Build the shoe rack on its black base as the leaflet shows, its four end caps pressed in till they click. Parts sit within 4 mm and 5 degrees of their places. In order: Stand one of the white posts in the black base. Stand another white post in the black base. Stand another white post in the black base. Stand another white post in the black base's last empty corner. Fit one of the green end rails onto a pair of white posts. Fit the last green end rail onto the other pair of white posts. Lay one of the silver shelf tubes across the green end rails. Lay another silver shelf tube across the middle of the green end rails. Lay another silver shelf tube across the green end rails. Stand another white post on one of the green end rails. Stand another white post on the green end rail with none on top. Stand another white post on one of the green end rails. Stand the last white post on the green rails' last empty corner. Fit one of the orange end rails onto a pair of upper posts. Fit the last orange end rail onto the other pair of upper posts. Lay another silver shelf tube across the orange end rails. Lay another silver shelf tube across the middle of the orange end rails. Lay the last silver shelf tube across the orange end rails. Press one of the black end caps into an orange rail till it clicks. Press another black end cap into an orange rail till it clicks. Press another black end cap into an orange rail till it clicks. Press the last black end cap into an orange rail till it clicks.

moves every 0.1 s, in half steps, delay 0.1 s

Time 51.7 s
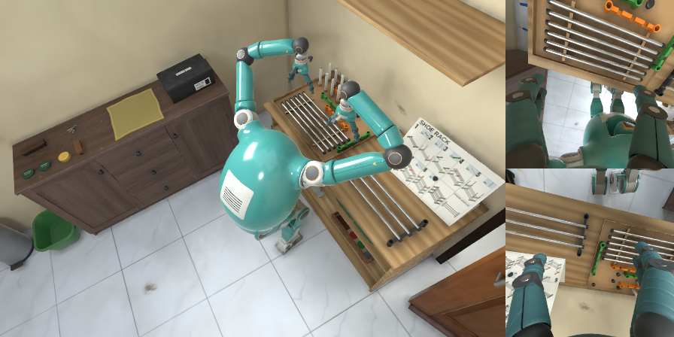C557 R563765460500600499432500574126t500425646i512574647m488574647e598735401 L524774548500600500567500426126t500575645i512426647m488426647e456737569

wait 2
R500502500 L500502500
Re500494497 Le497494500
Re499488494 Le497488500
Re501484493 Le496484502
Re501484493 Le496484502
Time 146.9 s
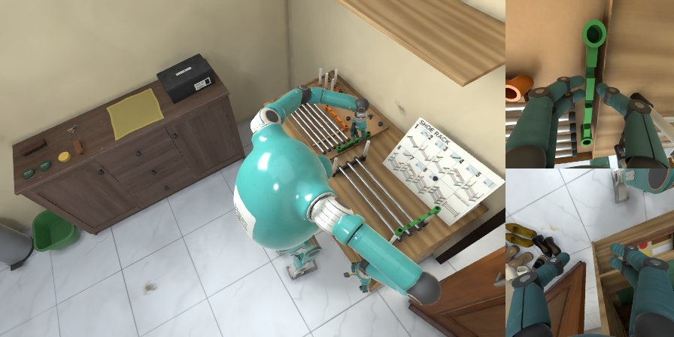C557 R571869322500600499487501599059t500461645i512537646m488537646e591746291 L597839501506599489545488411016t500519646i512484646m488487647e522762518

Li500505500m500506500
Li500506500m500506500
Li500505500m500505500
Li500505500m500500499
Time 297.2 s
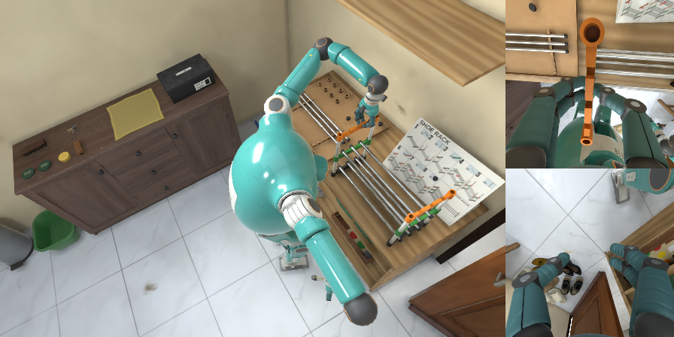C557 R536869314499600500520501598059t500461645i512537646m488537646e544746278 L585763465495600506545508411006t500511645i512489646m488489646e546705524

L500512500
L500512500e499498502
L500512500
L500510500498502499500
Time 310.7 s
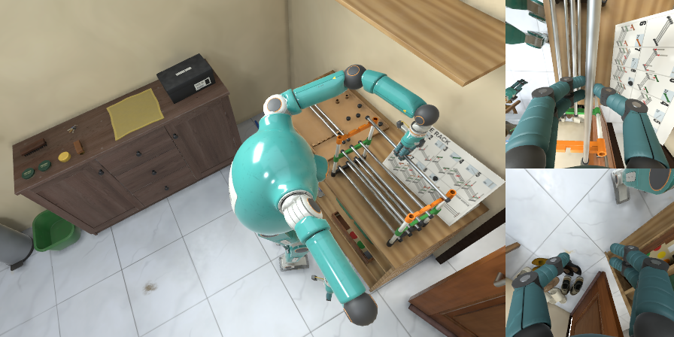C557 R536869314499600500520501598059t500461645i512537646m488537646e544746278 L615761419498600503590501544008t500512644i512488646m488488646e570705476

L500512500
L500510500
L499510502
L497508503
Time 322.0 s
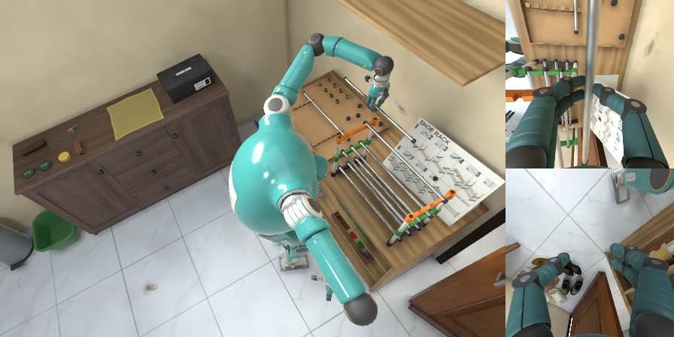C557 R536869314499600499520501598059t500461645i512537646m488537646e544746278 L603758482510599506589489545007t500512645i512487647m488487646e540703528

L504488392496500505500
L503496390496502505500
L501500389496502505500
L500506391496500505500e546492426
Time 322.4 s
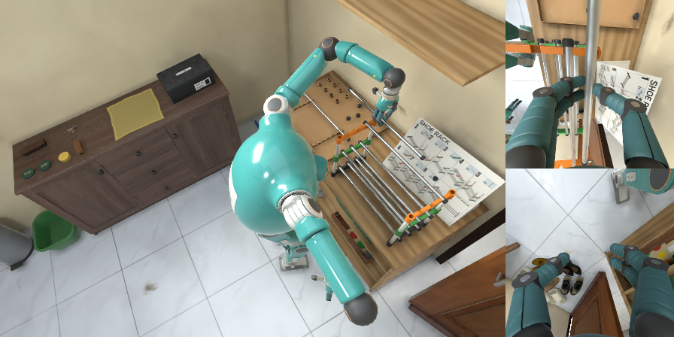C557 R536869314499600499520501598059t500461645i512537646m488537646e544746278 L603755459506600504589493545007t500512645i512487647m488487646e552700514

L500508393498500506500e542492421
L499508392498500506500
L499504392496500505500
L498504399
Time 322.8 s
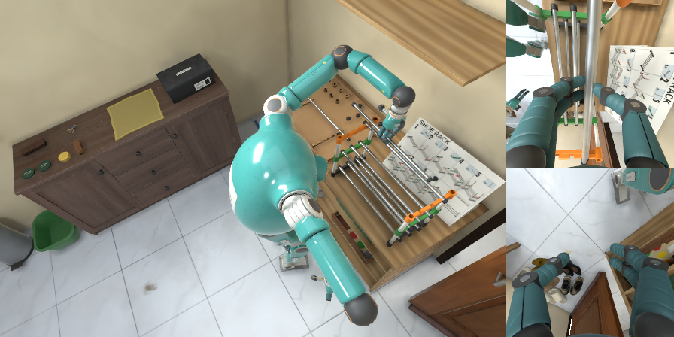C557 R536869314499600499520501598059t500461645i512537646m488537646e544746278 L603757435502600502589498545007t500512645i512487647m488487646e562699497

L498504412
L497504435499500502500
L497502456
L499500479
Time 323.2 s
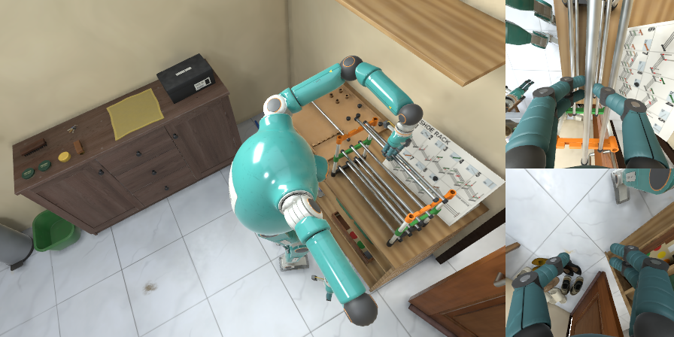C557 R536869314499600500520501598059t500461645i512537646m488537646e544746278 L603758416500600501589500545007t500512645i512487647m488487646e567700482

hold
hold
hold
hold
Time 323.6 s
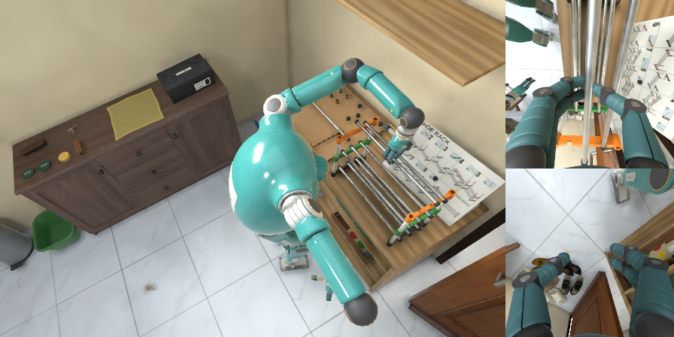C557 R536869314499600500520501598059t500461645i512537646m488537646e544746278 L603758414500600501589500545007t500512645i512487647m488487646e567700479

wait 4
L500502500
L501506498
L503510497502500501500t500477488
L503510497
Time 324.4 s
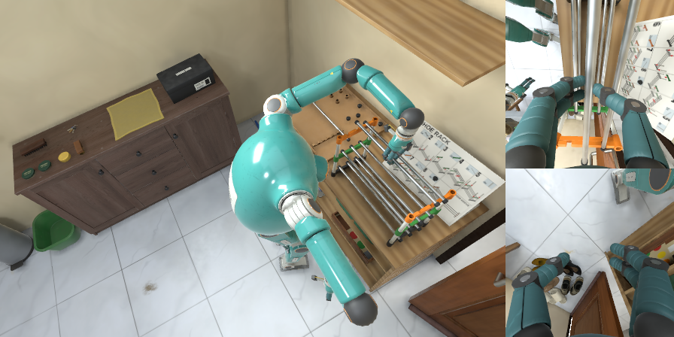C557 R536869314499600500520501598059t500461645i512537646m488537646e544746278 L603759414499600501589500545007t500512645i512487647m488487646e567701479

L503510497503498503500
L504510498
L501510498502500501500
L501510498
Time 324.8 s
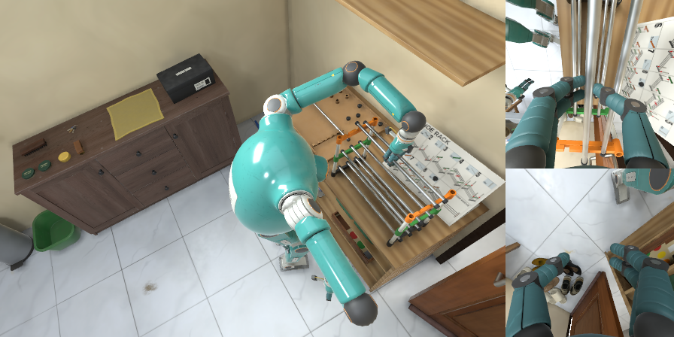C557 R536869314499600500520501598059t500461645i512537646m488537646e544746278 L603761413498600502589501546007t500512645i512487647m488487646e568702477

L500510500
L500510500
L500510500
L499510502
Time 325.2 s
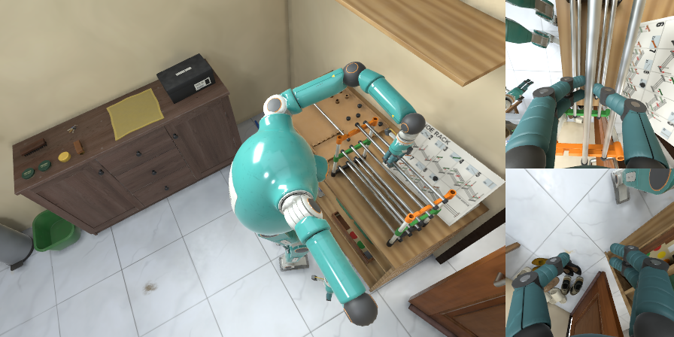C557 R536869314499600500520501598059t500461645i512537646m488537646e544746278 L603763413498600502589501545007t500512645i512487647m488487646e569703477

L498510506
L496506507
L496506507
L499508504498500499500
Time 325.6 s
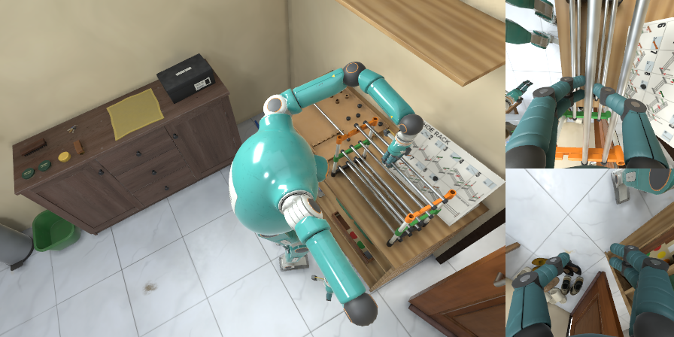C557 R536869314499600500520501598059t500461645i512537646m488537646e544746278 L603765414498600502589501545007t500512645i512487647m488487646e569704478

L500510500497500497500
L501508498496500499500
L501508498
L501510498498500499500
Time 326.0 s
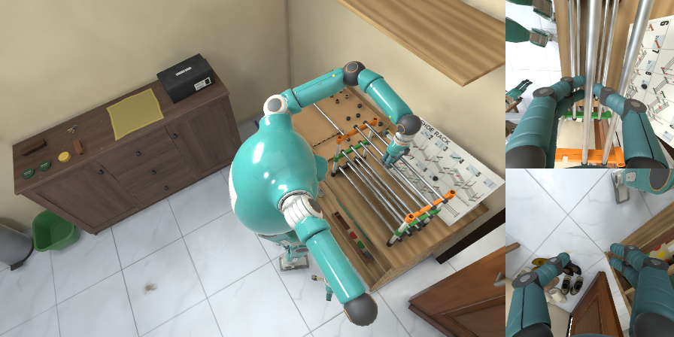C557 R536869314499600500520501598059t500461645i512537646m488537646e544746278 L603767414499600500589501545007t500512645i512487647m488487646e569705480

L498508499
L500500500500500500500
hold
L500500500
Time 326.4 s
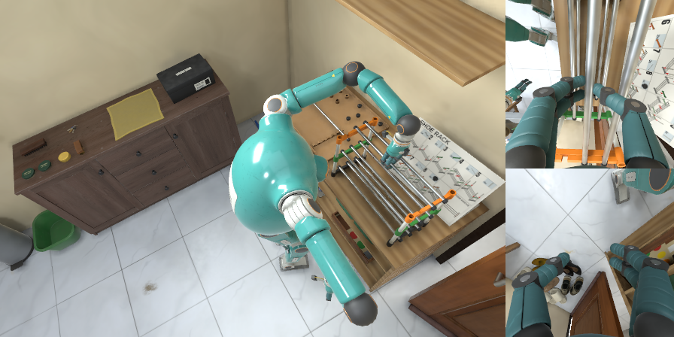C557 R536869314499600500520501598059t500461645i512537646m488537646e544746278 L603768414499600500589501545007t500512645i512487647m488487646e569705481

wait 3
Lt500480490i500519491m500518491
Lt500492497i500508497m500508497
Lt500501500i500499500m500499500
Lt500502500i500498500m500498500
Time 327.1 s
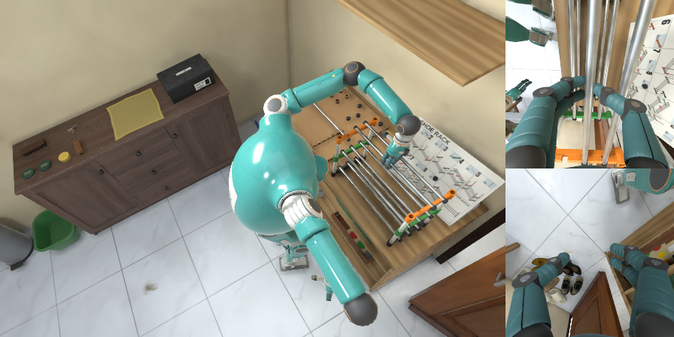C557 R536869314499600500520501598059t500461645i512537646m488537646e544746278 L603768414499600500589501545008t500512645i512487647m488487646e569705480

Lt500502499i500497500m500497500
Lt500502500i500497500m500497500
Lt500502500
Lm500499500
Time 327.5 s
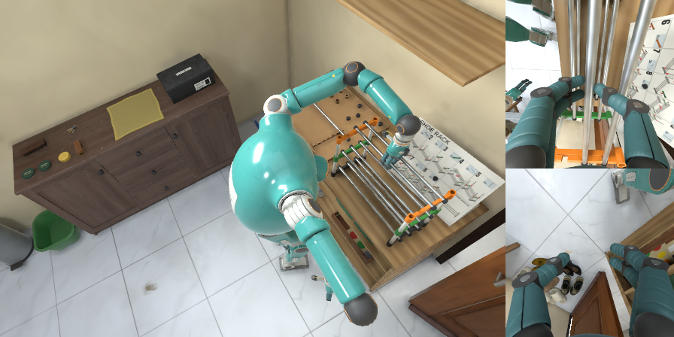C557 R536869314499600500520501598059t500461645i512537646m488537646e544746278 L603768414499600500589501545014t500515645i512484647m488484646e569705480

hold
L500484500t500501500
L499466502t500501500
L494456513t500501500
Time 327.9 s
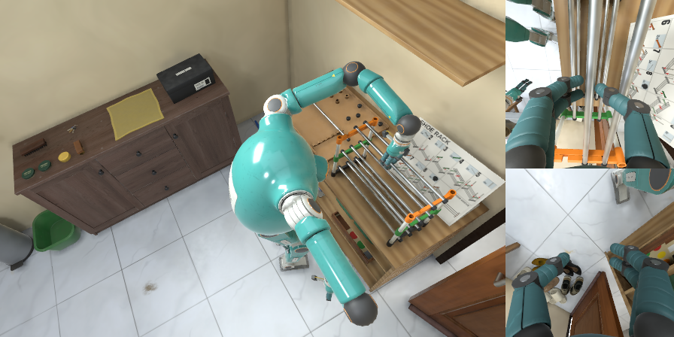C557 R536869314499600500520501598059t500461645i512537646m488537646e544746278 L603767414499600500589501545017t500517645i512483647m488483646e569705480

L486458530
L475464555
L463472579
L457478592
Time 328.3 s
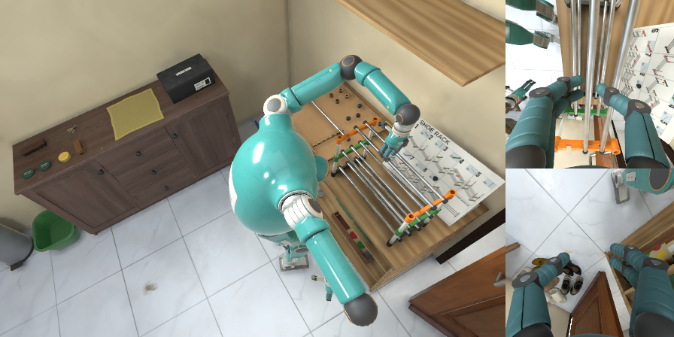C557 R536869314499600500520501598059t500461645i512537646m488537646e544746278 L600758420499600500589500545017t500518645i512483647m488483646e566700487

L454484597
L454492597
L454496597
L454500597
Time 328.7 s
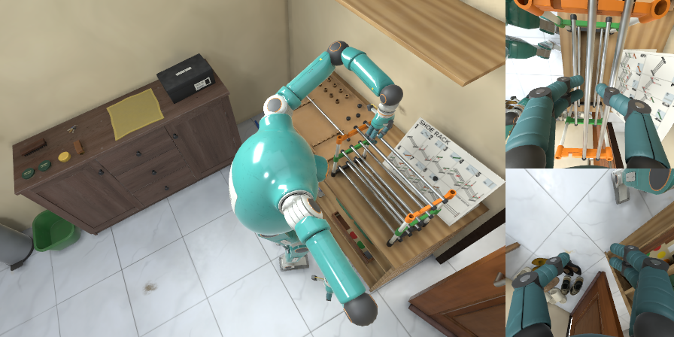C557 R536869314499600500520501598059t500461645i512537646m488537646e544746278 L590755440500600500589500545017t500518645i512483647m488483646e556698507

L455504598
L455514598e425508578
L456522596
L463534594
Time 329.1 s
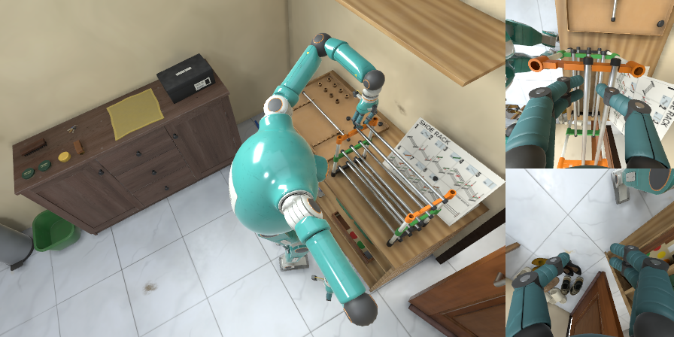C557 R536869314499600500520501598059t500461645i512537646m488537646e544746278 L581756461500600500589500545017t500518645i512483647m488483646e541700525

L470546592500498500500
L478558586
L485568581
L490574575
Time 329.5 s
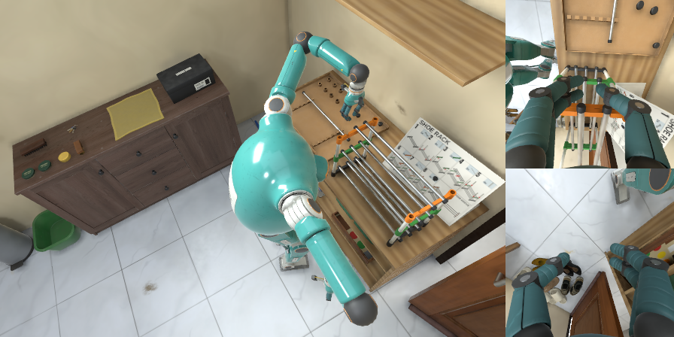C557 R536869314499600500520501598059t500461645i512537646m488537646e544746278 L574765481500600499589501546017t500518645i512483647m488483646e525706538

L494578573
L495580571
L495580571
L492580572
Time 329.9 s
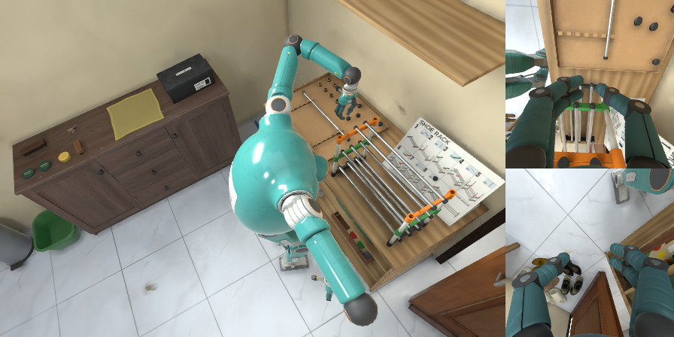C557 R536869314499600500520501598059t500461645i512537646m488537646e544746278 L572782497499600499589501546017t500518645i512483647m488483646e515712544

L492580572
L491580573
L490578575e478512505
L488576574e486510504
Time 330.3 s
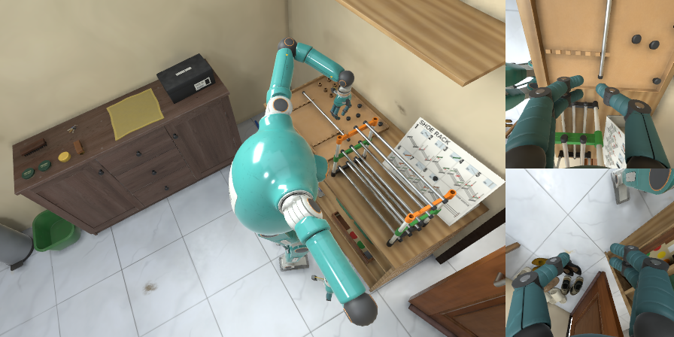C557 R536869314499600500520501598059t500461645i512537646m488537646e544746278 L570799512499600499589501546018t500518645i512483647m488483646e508716547

L487574575e491514505
L486574577e493516505
L487572575
L488566565
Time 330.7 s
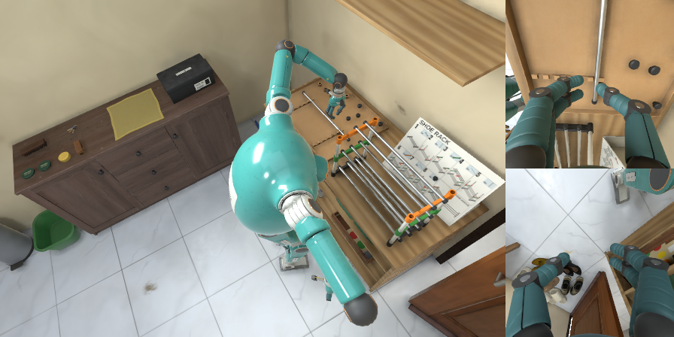C557 R536869314499600500520501598059t500461645i512537646m488537646e544746278 L567815528500600499589501546018t500518645i512483647m488483646e506719548

L488554555
L490542546
L492536538
L495524525
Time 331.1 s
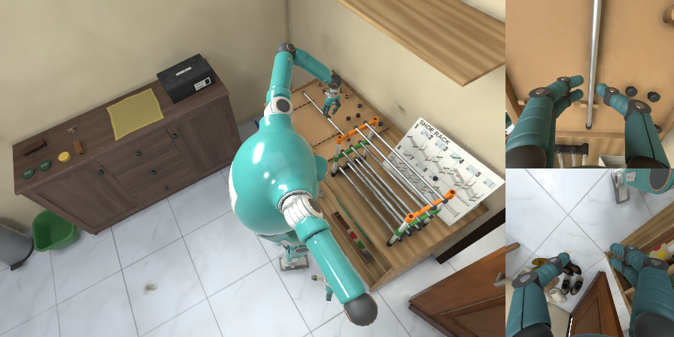C557 R536869314499600500520501598059t500461645i512537646m488537646e544746278 L565827541500600499589501546018t500518645i512483647m488483646e506722548

hold
hold
hold
L500500500
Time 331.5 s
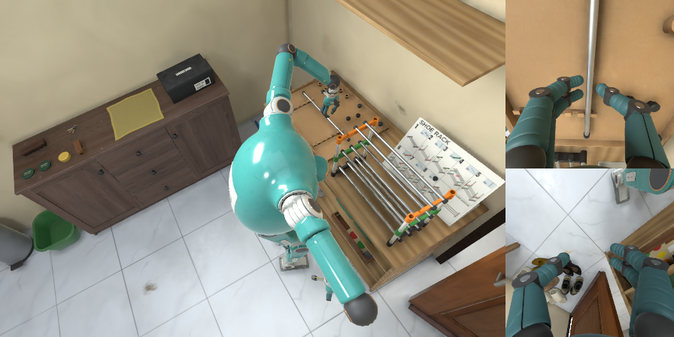C557 R536869314499600500520501598059t500461645i512537646m488537646e544746278 L564830544500600499589500546018t500518645i512483647m488483646e507724548

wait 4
L493510515
L484518531
L478524542
L478526542
